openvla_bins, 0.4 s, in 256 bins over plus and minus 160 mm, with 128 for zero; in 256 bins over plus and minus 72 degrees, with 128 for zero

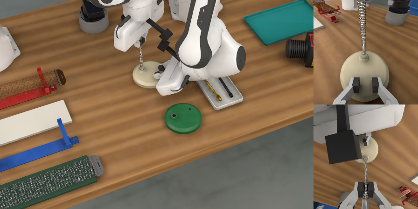R -49 -189 1547, 2 66 75, -56 63 -54, 7. L 11 -103 1617, -80 9 60, 37 -71 60, 22. Camera 1188, -2 -65 -76

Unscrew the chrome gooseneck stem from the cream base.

128 128 128 127 76 68 1 128 128 128 128 128 128 69
